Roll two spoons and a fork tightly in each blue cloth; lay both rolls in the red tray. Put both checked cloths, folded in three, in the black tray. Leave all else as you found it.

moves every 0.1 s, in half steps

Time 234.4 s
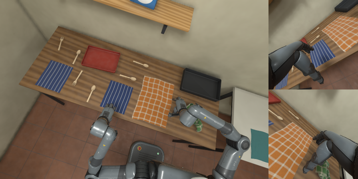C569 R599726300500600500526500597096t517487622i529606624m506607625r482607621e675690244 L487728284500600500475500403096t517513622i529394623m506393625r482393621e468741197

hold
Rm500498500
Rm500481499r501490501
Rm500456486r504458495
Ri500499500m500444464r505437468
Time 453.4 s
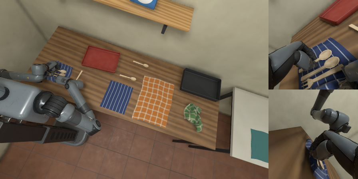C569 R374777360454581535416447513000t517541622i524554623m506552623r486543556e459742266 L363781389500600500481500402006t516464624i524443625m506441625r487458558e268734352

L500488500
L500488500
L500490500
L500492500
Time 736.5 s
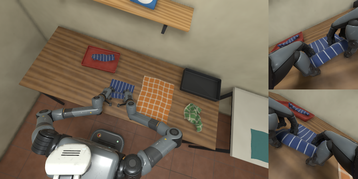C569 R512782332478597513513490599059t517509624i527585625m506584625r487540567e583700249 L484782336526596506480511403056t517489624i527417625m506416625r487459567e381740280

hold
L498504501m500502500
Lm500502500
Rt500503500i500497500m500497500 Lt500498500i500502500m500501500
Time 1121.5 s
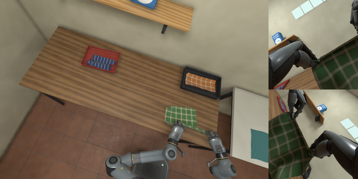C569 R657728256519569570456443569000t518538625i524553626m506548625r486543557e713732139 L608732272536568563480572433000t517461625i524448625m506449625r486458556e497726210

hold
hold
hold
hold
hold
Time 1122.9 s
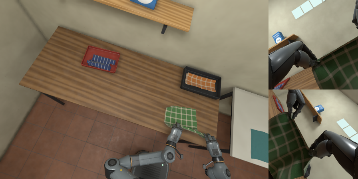C569 R655733251520564574460436566000t518538625i524553626m506548625r486543557e703740127 L606737268536568563480572433000t517461625i524448625m506449625r486458556e496727205

R491530470509508504500 L489524479e490496480
R490528469509506504500 L489524479500498500500e492496484
R490526469 L489524479e494500483
R491526466503502501500 L491524477500498500500e493502481
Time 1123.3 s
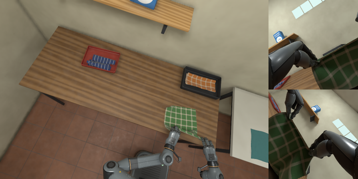C569 R653739244522560577465431563000t518538625i524553626m506548625r486543557e689744114 L605742263536569563481572433000t517461625i524448625m506449625r486458556e494727202

R491524466503502501500 L491522477e494500483
R491524466503502501500 L490522476500498500500e496500482
R491522466503502501500 L490522476501496502500e495502480
R491520466503502501500e418482440 L490522476e496502482
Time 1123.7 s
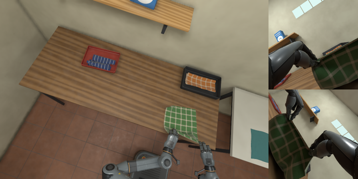C569 R650743238522559578466430562000t518538625i524553626m506548625r486543557e675742101 L603746259535569564481572433000t517461625i524448625m506449625r486458556e493727198

R490522464503502501500e448476450 L490522476
R488526465e513470468 L490522476
R491526466501500502500e562466485 L491522477
R494522468504500502500e571466493 L494522478501498502500
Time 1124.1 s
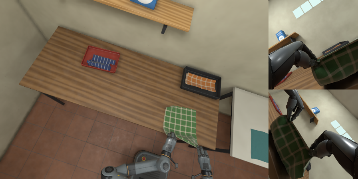C569 R647747231523557579467429562000t518538625i524553626m506548625r486543557e675737094 L601751253534569564481572433000t517461625i524448625m506449625r486458556e491727195

R494518471e554470497 L494520478
R491516475503502501500e536474497 L491516482
R492512479e522482498 L492512486500498500500
R496508486 L495508492
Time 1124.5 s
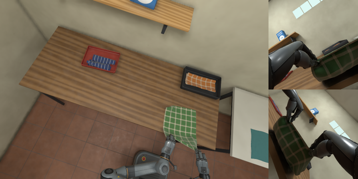C569 R645751224523556580468427560000t518538625i524553626m506548625r486543557e683731093 L600755249533569565481572433000t517461625i524448625m506449625r486458556e491727192

hold
L497502499
R502500499
hold
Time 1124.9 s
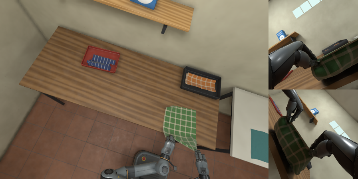C569 R645752224522556580468427560000t518538625i524553626m506548625r486543557e684731093 L600755248533569564481572433000t517461625i524448625m506449625r486458556e491727192

hold
hold
hold
hold
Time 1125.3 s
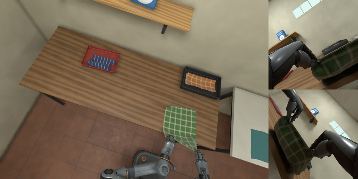C569 R645752224522556580468427560000t518538625i524553626m506548625r486543557e684731093 L600755248533569564481572433000t517461625i524448625m506449625r486458556e491727192

hold
hold
hold
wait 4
R501500494503500501500 L499500498502498499500
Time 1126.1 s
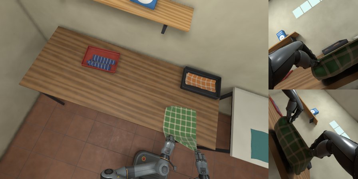C569 R645752224523556580468427560000t518538625i524553626m506548625r486543557e684731093 L600755248533569564481572433000t517461625i524448625m506449625r486458556e491727192

R500502488504502500500 L497502495
R497504483506502501500 L496504490
R496506479507502500500 L494504487503500498500
R495506477509502499500 L496504486
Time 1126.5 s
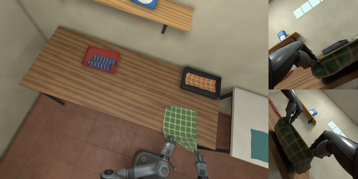C569 R644752221523553582469424557000t518538625i524553626m506548625r486543557e688729094 L599756246534568565481573434000t517461625i524448625m506449625r486458556e490727191

R495506477510502501500 L496506486504498500500
R494504478508502502500 L495506489
R496502482506502501500 L495504489
R496502486504502500500 L497502492502500499500
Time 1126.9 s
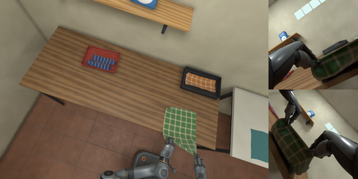C569 R643753216524548584470421553000t519538625i524553626m506548625r486543557e690727094 L599757243533567566481574435000t517461625i524448625m506449625r486458556e490727189

R499502491 L497500495
R501502494
hold
hold
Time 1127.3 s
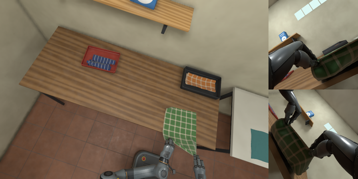C569 R642753215524547585470420553000t519538625i524553626m506548624r486543557e691726094 L599757243534566567481574435000t517461625i524448625m506449625r486458556e490727189

hold
R504500514498500501500 L499500506
R508498528496500500500 L500500512501496502500
R510496536494500501500 L501500516
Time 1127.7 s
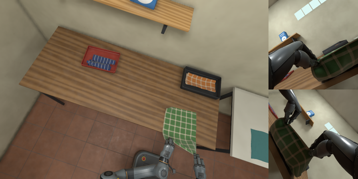C569 R643753218524548584471421554000t518538625i524553626m506548625r486543557e690728095 L599757244533567567481574435000t517461625i524448625m506449625r486458556e491728189

R509496537493500500500e475524506 L500500514501496502500
R509496537493500500500e471526506 L500500512
R508498535493500500500e469528507 L501502513501498502500
R509500537489500502500e451534504 L503502517498498501500
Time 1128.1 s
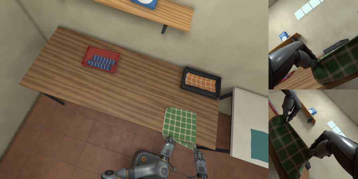C569 R645753226523553582471424558000t518538625i524553626m506548625r486543557e684734096 L599757247531567568481574435000t517461625i524448625m506449625r486458556e492729190

R511502540486500504500e422538499 L503502520494498501500
R508502535484500505500e404534496 L502502518492500503500
R507500526486502504500e396528499 L501502513494500501500
R506500525489502502500e393522505 L500502512496500500500
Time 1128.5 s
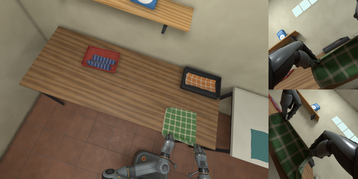C569 R646754232522561576473429565000t518538625i524553626m506548625r486543557e666741096 L599758250529570565481571432000t517461625i524448625m506449625r486458556e493730191

R507498531490500504500e481526530 L501502513494500501500
R507500538487500506500e583530562 L503504520492500503500
R511508540478500506500e614528578 L505506523486500504500
R512510538474500507500e596518582 L506506525481500507500
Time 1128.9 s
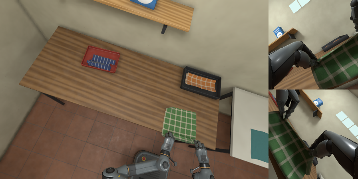C569 R648754240519570569476436573000t518538625i524553626m506548625r486543557e674747107 L600759254528575560480566427000t517461625i524448625m506450625r486458556e493730193

R506510532471500506500e575512578 L504506521478500506500
R505508530471500506500e557510577 L500506519478500506500
R506510532472500508500e545510576 L501506521478500506500
R508510532474500507500e535508575 L504506521478500506500
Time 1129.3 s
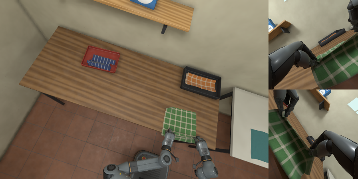C569 R649757247515584553478451584000t518538625i524553626m506548625r486543557e687749124 L600761259524585547477552418000t517461625i524448625m506450625r486458556e495730198

R509510534474500507500e528504575 L505506520478500506500
R508508532472500508500 L504506521478500506500
R507512531472500508500 L504510521475500506500
R506516529472500508500 L503514520472500508500
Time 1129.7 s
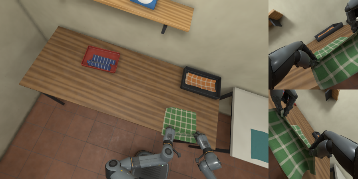C569 R651760253510593535480468593000t518538625i524553626m506548625r486543557e692750139 L601763263520593532475536410000t517461625i524448625m506450625r486458556e497730204

R505520527470502509500 L503516520470500509500
R507520526470502509500 L504514521472500508500
R505520527472500508500 L504516521472500508500
R505520527472500508500 L504516521470500509500e518488545
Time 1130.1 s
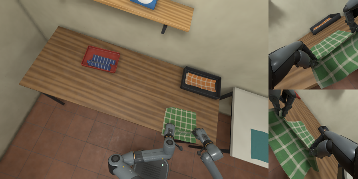C569 R652765258504599514482487598000t518539625i524553626m506548625r486543557e693749153 L602767267514598511474515405000t517461625i524448625m506450625r486458556e501729212

R507522526472500508500 L504516521470502509500
R507522526470500509500 L502518522470502509500
R506522525472500508500 L502518518472500508500
R503522520474500507500 L502518515472500508500
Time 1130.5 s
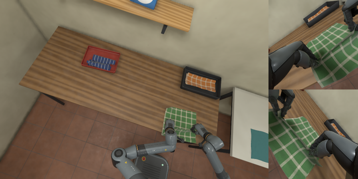C569 R653769263498600494483505598000t518539625i524553626m506548625r486543557e692747165 L602770270509599492473494404000t517461625i524448625m506450625r486458556e506727221

R503524517474500507500 L501522513472500508500
R505524516474500507500 L501522513474500507500
R503524517474500507500 L504522514474500507500
R502524515474500507500 L502520515475500509500
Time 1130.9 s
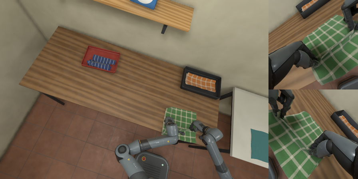C569 R653775266492596472482526595000t518539625i524553626m506548625r486543557e690745174 L603775273503595469474471408000t517461625i524448625m506450625r486458556e512727226

R502518511482500504500 L502514511483500506500
R502508503492500503500 L500506504492500503500
R502500499 L499500498
hold
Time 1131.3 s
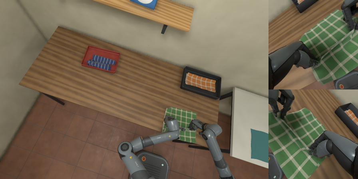C569 R653777267490593464481534592000t518539625i524553626m506549625r486543557e689743178 L603777274500592461475462411000t517461625i524448625m506450625r486458556e515727229

hold
hold
R497490492510500496500 L497494492508500497500
R497480483517500494500 L495484484518500496500
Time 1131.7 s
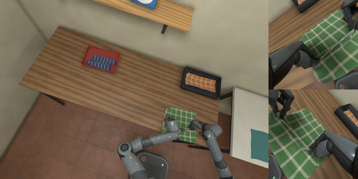C569 R653777267490594466481532593000t518539625i524553626m506549625r486543557e690744177 L603777274501593463475465410000t517461625i524448625m506450625r486458556e514727228

R495476477522500494500 L494478478522500494500
R495476480522500494500 L494480478522500494500
R496478482520500495500 L495482480520500495500
R497480483520500495500 L494484483520500495500
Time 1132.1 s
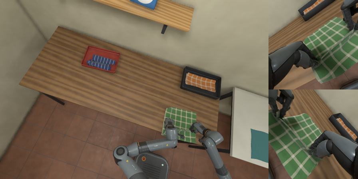C569 R652772263495598482482517597000t518539625i524553626m506548625r486543557e692746169 L602772269505598479473481406000t517461625i524448625m506450625r486458556e508727223

R495482477524500492500 L494484478525500494500
R493480469528500492500 L490486473528500492500
R492480465530498491500 L491486470530500491500
R492480465530498491500 L491488470530498491500e471498461
